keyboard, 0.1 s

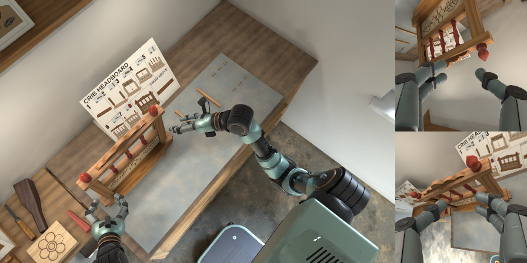R -62 994 409, -80 57 16, 53 58 61, 44, tips 0 -31 145, 12 29 146, -12 30 146. L -279 992 153, -27 57 77, -96 -22 -18, 44, tips 0 31 146, 12 -30 147, -12 -30 147. Base. Camera 1415, 0 93 36, 100 0 0

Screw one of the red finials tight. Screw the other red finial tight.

esc
